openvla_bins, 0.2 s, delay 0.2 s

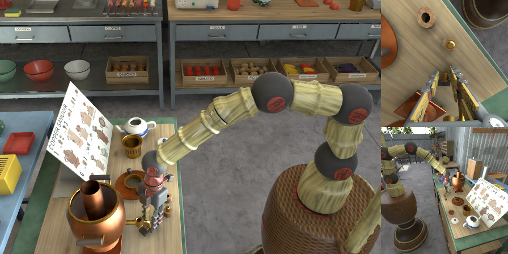R -142 340 1186, -11 82 56, 79 41 -45, 30. Camera 1072, 3 -76 -65

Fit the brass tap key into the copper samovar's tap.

128 128 128 128 128 128 0
